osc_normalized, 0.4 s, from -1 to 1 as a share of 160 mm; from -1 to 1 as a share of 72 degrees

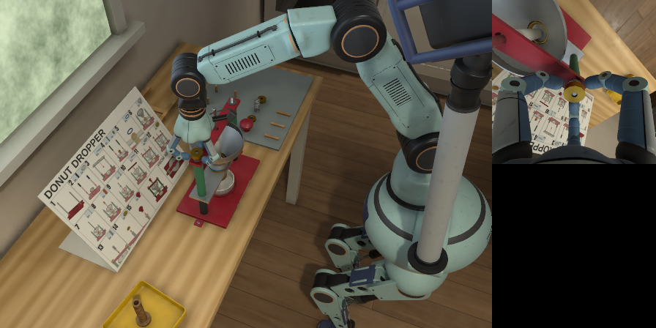R 480 206 247, 0 1 -100, -14 99 1, 37, tips 0 -27 132, 23 13 133, -23 13 132. Base. Camera 86 862 1120, 24 -60 -77, -93 -37 0

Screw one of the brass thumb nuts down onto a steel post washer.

[0.002, 0.000, 0.006, 0.000, -0.009, 0.663, 0.48, 0.000, 0.000, 0.000, 0.000, 0.000, 0.000, 0.000, 0.000, 0.000, 0.000, 0.000, 0.000]
